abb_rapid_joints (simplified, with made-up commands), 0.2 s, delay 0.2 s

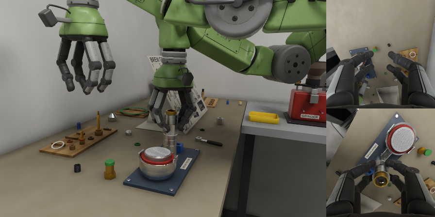R joints -48 16 22 77 116 153 106, 399 153 106, 0 0 -100, 54 84 0, 20, tips 19 -18 146, 18 18 146, -18 17 145, -18 -18 145. L joints 18 -9 83 43 109 160 -85, 495 332 211, 0 0 -100, 100 5 0, 32, tips 18 24 146, 18 -24 147, -18 -24 146, -18 24 147. Torso joints 798. Base. Camera 63 663 287, 56 -79 -22, -81 -58 3
T_ROB_R: MoveAbsJ [-47.8,16.3,22.0,76.6,115.6,153.1,105.8], v10, fine, tool0;
T_ROB_R: g_MoveTo 19.9;
T_ROB_R: Set_thumb [18.7,-17.7,145.6];
T_ROB_R: Set_index [18.4,18.2,145.9];
T_ROB_R: Set_middle [-18.4,17.0,145.4];
T_ROB_R: Set_ring [-18.4,-17.5,145.2];
T_ROB_L: MoveAbsJ [17.7,-8.9,83.3,42.7,109.4,159.8,-85.2], v10, fine, tool0;
T_ROB_L: g_MoveTo 31.9;
T_ROB_L: Set_thumb [18.4,24.0,146.5];
T_ROB_L: Set_index [18.4,-23.8,146.5];
T_ROB_L: Set_middle [-18.4,-23.6,146.4];
T_ROB_L: Set_ring [-18.4,23.5,146.8];
Set_torso [797.7];
Set_base [0.0,0.0,0.0];

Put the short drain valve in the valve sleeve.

T_ROB_R: g_MoveTo 31.3;
T_ROB_R: Set_thumb [18.2,-23.6,146.5];
T_ROB_R: Set_index [18.4,23.7,147.0];
T_ROB_R: Set_middle [-18.4,23.3,146.6];
T_ROB_R: Set_ring [-18.4,-23.7,146.8];
T_ROB_L: Set_thumb [18.6,24.7,146.8];
T_ROB_L: Set_index [18.4,-23.9,147.2];
T_ROB_L: Set_middle [-18.4,-23.6,146.7];
T_ROB_L: Set_ring [-18.4,23.8,146.8];
Set_base [0.2,0.0,0.0];
